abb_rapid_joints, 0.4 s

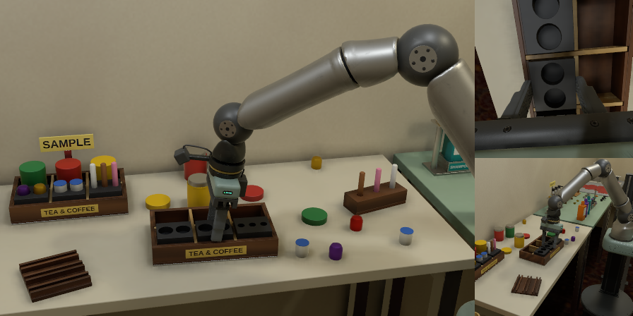R joints 48 34 16 90 -6 49 -28, 525 -340 879, 16 -1 -99, -7 -100 0, 57. Torso joints 420. Camera 745 754 1573, -21 -87 -44, -97 23 2
MoveAbsJ [47.8,34.4,15.7,89.9,-5.6,49.0,-27.7], vmax, fine, tool0;
g_MoveTo 57.3;
Set_torso [420.4];

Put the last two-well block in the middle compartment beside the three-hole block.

g_MoveTo 72.3;
